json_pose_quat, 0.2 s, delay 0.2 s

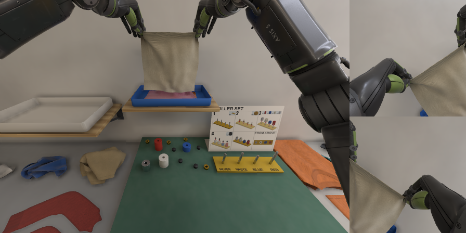R 649 -80 636, 62 20 -75, 74 14 65, 0, tips 14 46 124, 22 52 126, 5 51 126, -12 47 122, -28 49 110. L 646 123 637, 64 -21 -74, -73 14 -67, 0, tips 14 -52 121, 23 -52 126, 3 -48 126, -13 -47 122, -27 -49 109. Base. Head 0 32. Camera 112 0 612, 85 0 -52, 0 -100 0
{"right": {"position": [0.649, -0.080, 0.636], "rotation": [0.191, 0.587, 0.730, 0.294], "gripper": 0.000, "thumb": [0.014, 0.046, 0.124], "index": [0.022, 0.052, 0.126], "middle": [0.005, 0.051, 0.126], "ring": [-0.012, 0.047, 0.122], "little": [-0.028, 0.049, 0.110]}, "left": {"position": [0.646, 0.123, 0.637], "rotation": [0.197, -0.584, 0.728, -0.300], "gripper": 0.000, "thumb": [0.014, -0.052, 0.121], "index": [0.023, -0.052, 0.126], "middle": [0.003, -0.048, 0.126], "ring": [-0.013, -0.047, 0.122], "little": [-0.027, -0.049, 0.109]}, "base": [0.000, 0.000, 0.000], "head": [0.003, 0.550]}

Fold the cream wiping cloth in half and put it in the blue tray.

{"right": {"thumb": [0.021, 0.088, 0.096], "index": [0.018, 0.024, 0.112], "middle": [0.005, 0.037, 0.119], "little": [-0.028, 0.050, 0.110]}, "left": {"position": [0.646, 0.124, 0.638], "thumb": [0.021, -0.084, 0.098], "index": [0.017, -0.023, 0.111], "middle": [0.006, -0.034, 0.118], "ring": [-0.013, -0.048, 0.122], "little": [-0.028, -0.050, 0.109]}, "head": [0.006, 0.551]}
